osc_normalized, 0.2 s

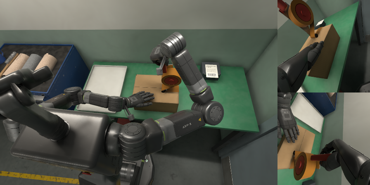R 428 -292 359, 30 -29 -91, 42 89 -15, 13, tips 11 27 124, 22 56 124, 4 55 123, -13 26 98, -14 29 78. L 290 -172 110, 7 -6 -100, -72 69 -9, 30, tips 55 -104 74, 27 -143 97, 4 -155 99, -17 -145 98, -40 -123 85. Base. Camera -105 -325 945, 51 18 -84, 16 -98 -12

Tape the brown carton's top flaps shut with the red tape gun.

[-0.008, 0.208, 0.000, 0.000, 0.000, 0.000, 1.00, 0.000, 0.000, 0.000, 0.000, 0.000, 0.000, 0.000, 0.000, 0.000, 0.000, 0.000, 0.000, 0.000, 0.000, 0.000, 0.000, 0.000, 0.000, 0.000, 0.000, 0.000, 0.68, 0.000, 0.000, 0.000, 0.000, 0.000, 0.000, 0.002, 0.001, 0.008, 0.000, 0.000, 0.000, 0.000, 0.000, 0.000, 0.000, 0.000, 0.000]
